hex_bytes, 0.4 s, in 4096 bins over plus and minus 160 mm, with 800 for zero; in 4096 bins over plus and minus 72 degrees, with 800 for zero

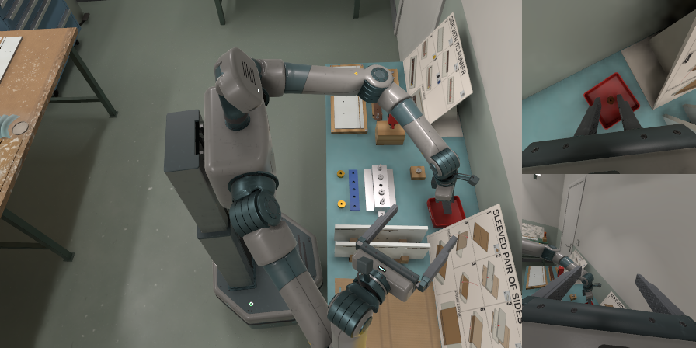R 247 884 370, 68 12 72, 73 -17 -66, 128. L 498 1391 657, 28 95 -11, -39 0 -92, 38. Base. Camera 2300, -10 85 51, 99 12 0

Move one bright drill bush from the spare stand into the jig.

8037FB8018008008000005104C965F824811775B48800800800
